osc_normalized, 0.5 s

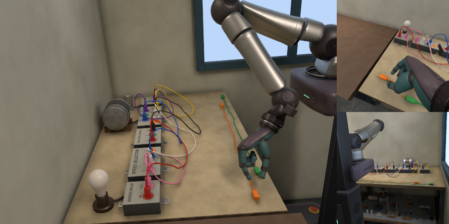R 369 268 52, 0 47 -88, 100 0 0, 11, tips 15 28 124, 15 65 126, 6 44 74, -10 40 66, -21 39 59. Base. Camera 600 985 580, 0 -92 -40, -100 3 -8

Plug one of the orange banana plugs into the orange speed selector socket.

[0.028, 0.094, -0.086, 0.174, -0.008, -0.027, 0.77, 0.000, 0.000, 0.000, 0.000, 0.000, 0.000, 0.000, 0.000, 0.000, 0.000, 0.000, 0.000, 0.000, 0.000, 0.000, 0.000, 0.000, 0.000]
